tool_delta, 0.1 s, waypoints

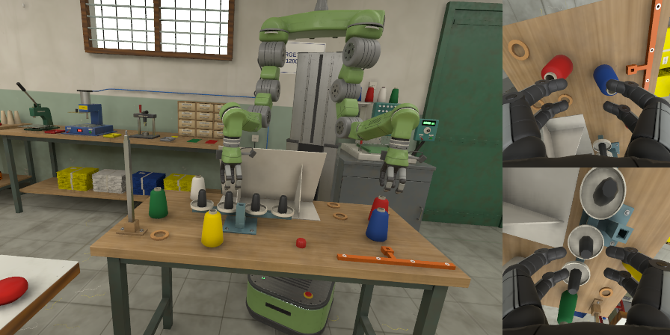R -60 315 923, -1 100 0, 27 0 -96, 53, tips 19 -34 134, 18 34 134, -18 34 134, -18 -34 134. L 506 285 894, -2 100 0, -27 -1 -96, 52, tips 19 34 134, 18 -34 134, -18 -34 134, -18 34 134. Base. Camera 452, 1 25 97, 100 -6 0

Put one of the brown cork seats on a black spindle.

R500499500500500500501t500500500i500501500m500501500r500500500 L514470505501502474501t500501501i500499500m500499500r500501500 B501500500
